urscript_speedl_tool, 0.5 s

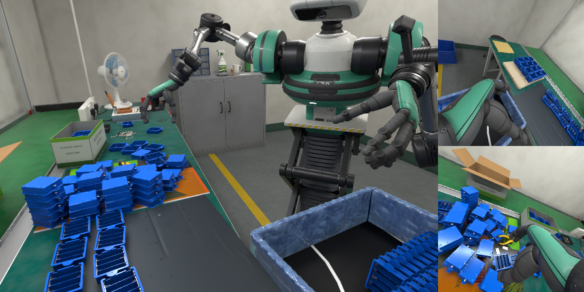R -209 222 879, -4 98 -18, -100 -4 1, 78, tips 15 1 124, 24 93 126, 6 93 125, -10 40 66, -21 39 60. L 234 159 462, -84 54 6, -8 -23 97, 96, tips 15 12 123, 21 -106 124, 4 -106 125, -13 -107 122, -28 -104 102. Camera 1171, -1 35 94, 100 4 0

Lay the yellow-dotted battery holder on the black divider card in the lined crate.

speedl(in_tool([-0.066, 0.049, 0.119, -0.05, -0.60, -0.76]), a=5) # right
rq_move(48) # right
set_thumb([0.000, 0.000, 0.000]) # right
set_index([0.000, 0.000, 0.000]) # right
set_middle([0.000, 0.000, 0.000]) # right
set_ring([0.000, 0.000, 0.000]) # right
set_little([-0.001, 0.000, -0.002]) # right
speedl(in_tool([0.000, 0.000, 0.000, 0.00, 0.00, 0.00]), a=5) # left
rq_move(0) # left
set_thumb([0.000, 0.000, 0.000]) # left
set_index([0.000, 0.000, 0.000]) # left
set_middle([0.000, 0.000, 0.000]) # left
set_ring([0.000, 0.000, 0.000]) # left
set_little([0.000, 0.000, 0.000]) # left
